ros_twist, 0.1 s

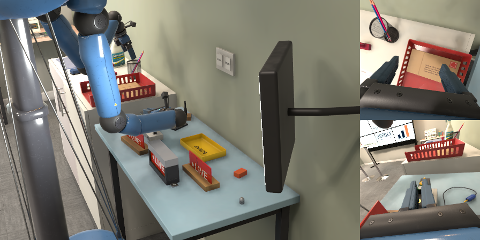R 407 44 105, -6 99 -14, 100 6 0, 13. L 586 509 260, 39 17 -90, -9 -97 -22, 94. Base. Camera -508 -1575 824, 51 77 -38, 82 -57 -5

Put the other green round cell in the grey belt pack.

right_twist: {linear: {x: 0.000, y: 0.000, z: 0.000}, angular: {x: 0.00, y: 0.00, z: 0.00}}
right_gripper: {position: 0.028}
left_twist: {linear: {x: 0.000, y: 0.000, z: 0.000}, angular: {x: 0.00, y: 0.00, z: 0.00}}
left_gripper: {position: 0.094}
cmd_vel: {linear: {x: 0.000, y: 0.000}, angular: {z: 0.00}}
